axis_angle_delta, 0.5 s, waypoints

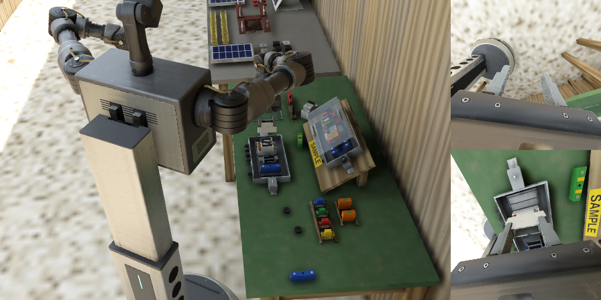R 577 -156 140, 0 0 -100, 46 -89 0, 47. L 396 350 226, 0 0 -100, 99 -13 0, 59. Base. Camera -870 -778 1329, 66 38 -65, 46 -89 -5

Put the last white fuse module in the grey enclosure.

right position: 0.7 0.9 -1.9; rotation: -0.10 -0.24 0.97 2.3; gripper: 3.7
left position: 0.0 0.0 0.0
